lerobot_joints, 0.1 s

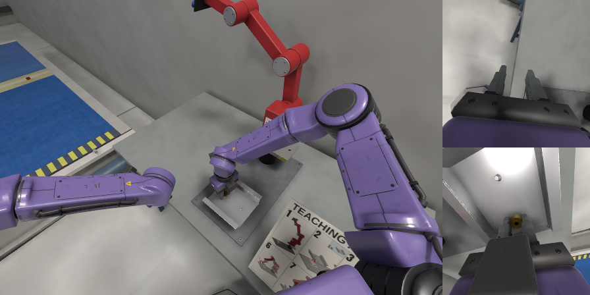R joints 108 24 38 99 90 53 27, 478 -150 71, 0 0 -100, -35 94 0, 25. L joints 101 25 62 112 -96 -87 -25, 503 75 165, 49 13 -86, 50 -85 16, 42. Torso joints 813. Base. Head -18 48. Camera 126 -25 747, 64 -21 -74, -31 -95 0
{"right_j1.pos": 108.1, "right_j2.pos": 24.1, "right_j3.pos": 38.1, "right_j4.pos": 99.2, "right_j5.pos": 90.0, "right_j6.pos": 52.6, "right_j7.pos": 27.5, "right_grip.pos": 27, "left_j1.pos": 101.1, "left_j2.pos": 25.2, "left_j3.pos": 61.9, "left_j4.pos": 112.3, "left_j5.pos": -95.6, "left_j6.pos": -87.1, "left_j7.pos": -25.4, "left_grip.pos": 44, "t1.pos": 812.8, "forward.pos": 0.0, "left.pos": 0.0, "turn_left.pos": 0.0, "pan.pos": -18.0, "tilt.pos": 48.0}

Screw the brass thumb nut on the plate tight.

{"right_j1.pos": 108.1, "right_j2.pos": 24.1, "right_j3.pos": 38.2, "right_j4.pos": 99.3, "right_j5.pos": 89.9, "right_j6.pos": 52.7, "right_j7.pos": 60.5, "right_grip.pos": 0, "left_j1.pos": 101.1, "left_j2.pos": 25.3, "left_j3.pos": 61.9, "left_j4.pos": 112.4, "left_j5.pos": -95.6, "left_j6.pos": -87.1, "left_j7.pos": -25.4, "left_grip.pos": 44, "t1.pos": 812.6, "forward.pos": -0.3, "left.pos": 0.0, "turn_left.pos": 0.0, "pan.pos": -17.9, "tilt.pos": 48.0}
